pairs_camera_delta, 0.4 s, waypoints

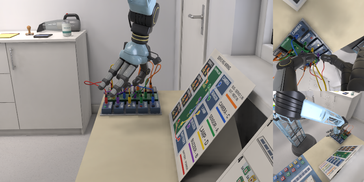R -20 -20 1103, -17 87 45, -69 22 -69, 15, tips 0 -21 159, 30 125 157, 0 17 160, -30 122 159. Base. Camera 463, -2 -94 -33

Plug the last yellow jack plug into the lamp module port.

position x=-51 y=-10 z=-88 rotation rx=-7.3 ry=+3.5 rz=-10.6 grip=-1 thumb thumb_x=+0 thumb_y=+1 thumb_z=-1 index index_x=+0 index_y=+0 index_z=+0 middle middle_x=+0 middle_y=+1 middle_z=+0 ring ring_x=+0 ring_y=+2 ring_z=-2
